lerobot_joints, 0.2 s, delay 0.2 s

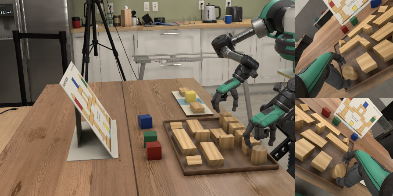R joints 68 23 -96 118 22 -93 98, 374 35 76, 0 1 -100, 100 -1 0, 55, tips 16 11 125, 24 82 125, 7 82 125, -10 41 66, -22 39 60. L joints 56 103 -86 122 44 -24 49, 376 418 76, 0 0 -100, -100 1 0, 56, tips 15 -11 125, 24 -82 126, 6 -83 126, -10 -40 66, -21 -39 60. Torso joints 258. Base. Camera 872 1543 580, -10 -96 -28, -99 11 -2
{"right_j1.pos": 68.0, "right_j2.pos": 22.8, "right_j3.pos": -96.4, "right_j4.pos": 118.0, "right_j5.pos": 22.3, "right_j6.pos": -92.6, "right_j7.pos": 98.2, "right_grip.pos": 58, "right_thumb_x.pos": 15.6, "right_thumb_y.pos": 11.5, "right_thumb_z.pos": 124.5, "right_index_x.pos": 24.1, "right_index_y.pos": 81.8, "right_index_z.pos": 125.1, "right_middle_x.pos": 6.6, "right_middle_y.pos": 82.1, "right_middle_z.pos": 125.1, "right_ring_x.pos": -9.8, "right_ring_y.pos": 40.6, "right_ring_z.pos": 65.8, "right_little_x.pos": -21.5, "right_little_y.pos": 39.2, "right_little_z.pos": 59.8, "left_j1.pos": 55.8, "left_j2.pos": 102.9, "left_j3.pos": -86.0, "left_j4.pos": 121.5, "left_j5.pos": 43.7, "left_j6.pos": -24.0, "left_j7.pos": 49.5, "left_grip.pos": 59, "left_thumb_x.pos": 14.9, "left_thumb_y.pos": -10.9, "left_thumb_z.pos": 124.7, "left_index_x.pos": 23.9, "left_index_y.pos": -81.9, "left_index_z.pos": 125.6, "left_middle_x.pos": 6.4, "left_middle_y.pos": -82.7, "left_middle_z.pos": 125.5, "left_ring_x.pos": -9.6, "left_ring_y.pos": -40.2, "left_ring_z.pos": 65.8, "left_little_x.pos": -21.3, "left_little_y.pos": -38.8, "left_little_z.pos": 59.7, "t1.pos": 257.9, "forward.pos": 0.0, "left.pos": 0.0, "turn_left.pos": 0.0}

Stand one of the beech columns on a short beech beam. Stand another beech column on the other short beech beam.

{"right_j1.pos": 67.8, "right_j2.pos": 22.8, "right_j3.pos": -96.6, "right_j4.pos": 117.9, "right_j5.pos": 22.1, "right_j6.pos": -92.4, "right_j7.pos": 98.2, "right_grip.pos": 58, "right_thumb_x.pos": 15.5, "right_thumb_y.pos": 11.8, "right_thumb_z.pos": 124.5, "right_index_x.pos": 24.1, "right_index_y.pos": 81.3, "right_index_z.pos": 125.1, "right_middle_x.pos": 6.6, "right_middle_y.pos": 82.3, "right_middle_z.pos": 125.2, "right_ring_x.pos": -9.9, "right_ring_y.pos": 40.6, "right_ring_z.pos": 65.4, "right_little_x.pos": -21.3, "right_little_y.pos": 39.3, "right_little_z.pos": 59.9, "left_j1.pos": 55.9, "left_j2.pos": 102.7, "left_j3.pos": -86.0, "left_j4.pos": 121.6, "left_j5.pos": 43.5, "left_j6.pos": -24.3, "left_j7.pos": 49.7, "left_grip.pos": 59, "left_thumb_x.pos": 15.0, "left_thumb_y.pos": -11.4, "left_thumb_z.pos": 124.6, "left_index_x.pos": 23.9, "left_index_y.pos": -81.8, "left_index_z.pos": 125.6, "left_middle_x.pos": 6.4, "left_middle_y.pos": -82.1, "left_middle_z.pos": 125.6, "left_ring_x.pos": -9.6, "left_ring_y.pos": -40.2, "left_ring_z.pos": 65.8, "left_little_x.pos": -21.2, "left_little_y.pos": -38.8, "left_little_z.pos": 59.8, "t1.pos": 258.0, "forward.pos": 0.0, "left.pos": -0.1, "turn_left.pos": 0.0}
